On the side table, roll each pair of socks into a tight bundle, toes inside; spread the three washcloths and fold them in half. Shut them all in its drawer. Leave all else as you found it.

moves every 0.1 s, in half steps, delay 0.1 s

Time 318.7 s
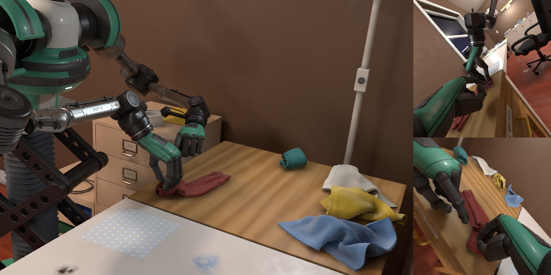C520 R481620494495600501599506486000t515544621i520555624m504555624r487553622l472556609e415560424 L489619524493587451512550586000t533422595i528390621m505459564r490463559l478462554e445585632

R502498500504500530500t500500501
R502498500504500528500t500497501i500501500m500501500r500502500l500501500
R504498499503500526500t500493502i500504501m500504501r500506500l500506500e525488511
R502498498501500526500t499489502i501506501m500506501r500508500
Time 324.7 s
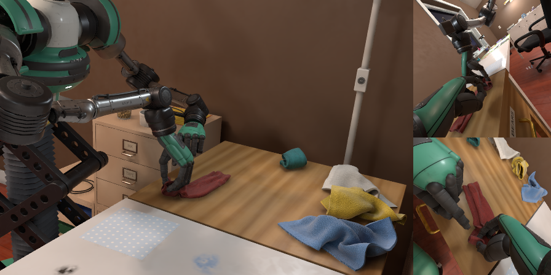C520 R483619493463593502593537493002t516541622i521558624m504558624r487555622l472557610e424557429 L490618522496588454507547588000t533422595i528390621m505459564r490463559l478462554e446584632

R510498500500498529500i499494498m500498500r500499500l500499500e536492523 L501496494502496500500
R510498500502498530500 L501496494502496500500
R512498498502496530500i499493498 L503496495502496500500
R512498498502496530500t501508497 L503496495502496500500
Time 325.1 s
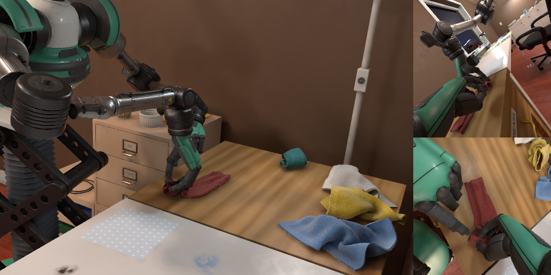C520 R484618493443582502582557495002t516541622i521558624m504557624r487554622l472557610e432556435 L490618521497589455504545589000t533422595i528390621m505459564r490463559l478462554e447584632

R510498500502496530500 L501498494502496500500
R510498500502496528500l501499500 L499498494502496500500
R506498501500498520500t501507498 L499498496
Ri500494499 L500498498500498500500
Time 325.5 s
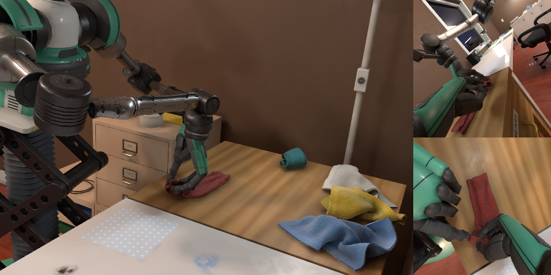C520 R486617493427568502568573499001t516541622i521558625m504557624r487554622l472556610e438557442 L491618520499590456502544590000t533422595i528390621m505459564r490463559l478462554e448584631

R500500500t501506498r500499500
Rt500505498i500495499
Rt500501500i500497499m500500501r500498500l500499500
Rt500497501i500499500m500501501 L500500498
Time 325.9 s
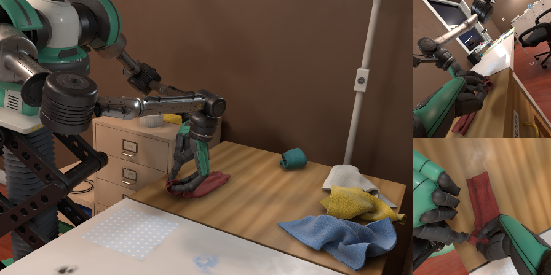C520 R486617493426567501567574499002t515540623i521557625m504557624r487553622l473555610e438557442 L491617520499590456501544590000t533422595i528390621m505459564r490463559l478462554e448584631

R504500501 L500502490
R510500500 L498502480
R512498500 L497502474
R510498500 L497504476
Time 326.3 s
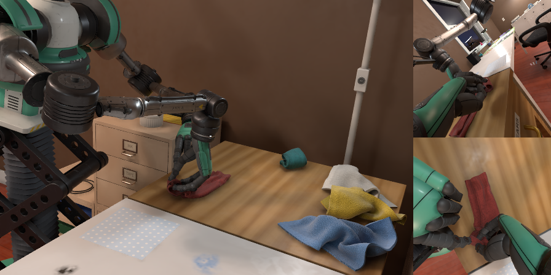C520 R488617493426567501567574499005t515537624i521557626m504558625r487552622l473555610e439557443 L490618516499590456501544590000t533422595i528390621m505459564r490463559l478462554e449585629

L497510484
L499514494
L500514498
R500500500 L500514498
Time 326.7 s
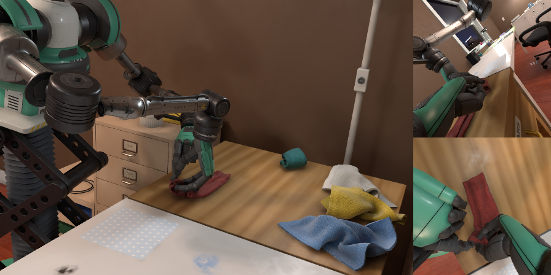C520 R488617493426567501567574499005t515537624i521557626m504558625r487552622l473555610e439557444 L490620514499590456501544590000t533422595i528390621m505459564r490463559l478462554e449586627

L500514498
L500512498
hold
L500502500
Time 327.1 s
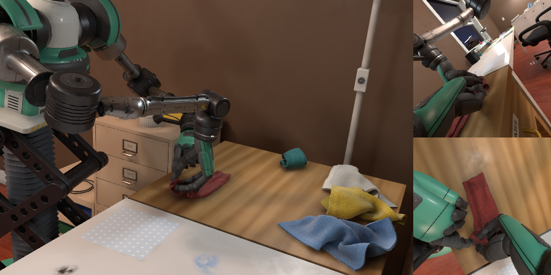C520 R488617493426567501567574499005t515537624i521557625m504558625r487552622l473555610e439557444 L490623513499590456501544590000t533422595i528390621m505459564r490463559l478462554e448588626

hold
hold
R502498500500500488500 L500500500
R502498500501500475500t500499500i500501500r500502500l500501500 L500502500
R502498500500500469500t500498500r500505500l500505500 L498502500
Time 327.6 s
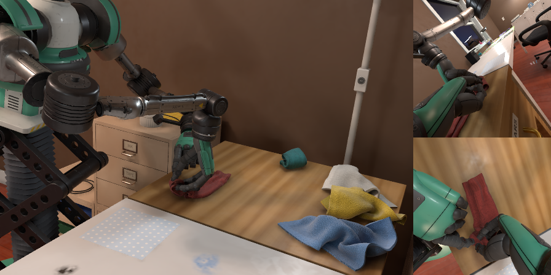C520 R489617493430571501571570498005t515537624i521557625m504558625r487552622l473555610e439557443 L490624514499590456501544590000t533422595i528390621m505459564r490463559l478462554e448588626

R500498500500500469500t500498500i500502500m500501500r500507500 L498504500
R500498502500498469500l500505500 L500504500
R502498500500498469500t500497500i500503500m500503500r500505500l500505500e473494469
R500498500501500467500 L500502500e507496503
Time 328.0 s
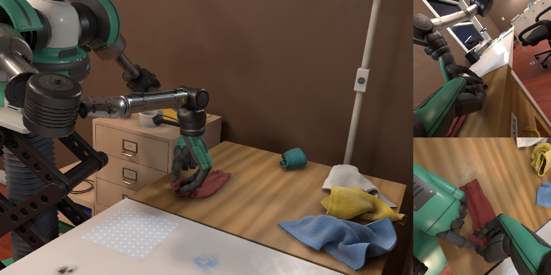C520 R490617493451587500587549499009t515535624i521559625m504559625r487560622l473561610e431556434 L490624513499590456501544590000t533422595i528390621m505459564r490463559l478462554e448588626

R500498500501500465500t500497500i500503500m500503500r500503500l500503500 L500502500e505494503
R498498500501500465500t500497500i500503500m500503500r500502500l500503500 L500502500
R500498500501500465500t500497500i500503500m500503500r500503500l500503500
R498500500501500465500t500497500i500503500m500503500r500503500l500503500 L498502500
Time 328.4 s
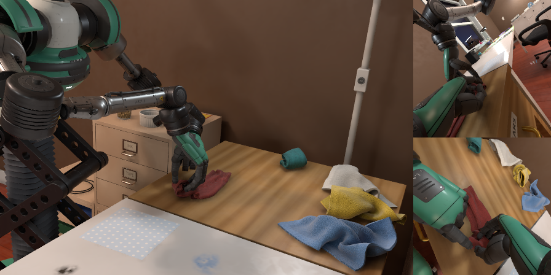C520 R491617493472596501596528499016t515531624i521562625m504562625r487563622l473565610e426556430 L490625513499590456501544590000t533422595i528390621m505459564r490463559l478462554e448587626

R498500502499500467500 L500502500
R498502502500500480500
R500500500
hold
